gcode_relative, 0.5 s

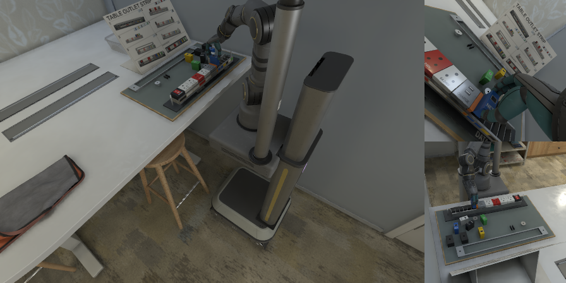R 369 -138 1097, 0 0 -100, 100 0 0, 40, tips 13 13 104, 18 65 105, 3 66 105. Base. Camera -225 619 1607, 42 -48 -77, -80 -60 -6

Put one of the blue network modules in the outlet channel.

G91 G1 X0.3 Y-0.1 Z-12.1 A0.0 B0.0 C0.0 S25.5
